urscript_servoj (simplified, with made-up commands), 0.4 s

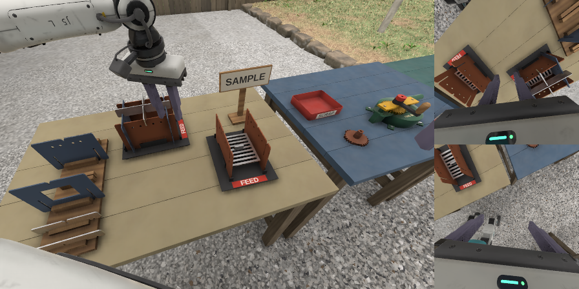R joints -22 134 41 104 -49 90 -142, 394 -286 1169, 0 0 -100, 0 -100 0, 128. L joints 106 49 -100 97 -85 86 50, 514 258 1023, 13 1 -99, -6 100 0, 40. Torso joints 386. Head 15 48. Camera 146 20 1354, 65 17 -74, 26 -97 0
right: servoj([-0.3779, 2.3317, 0.7138, 1.8070, -0.8476, 1.5771, -2.4862])
right: rq_move(0)
left: servoj([1.8576, 0.8555, -1.7455, 1.6906, -1.4825, 1.5038, 0.8794])
left: rq_move(175)
set_torso([0.386])
set_head([0.2620, 0.8363])

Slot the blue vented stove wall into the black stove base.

right: servoj([-0.3777, 2.3327, 0.7139, 1.8073, -0.8482, 1.5771, -2.4856])
left: servoj([1.8552, 1.1951, -1.7109, 1.8193, -1.5168, 1.4736, 0.3843])
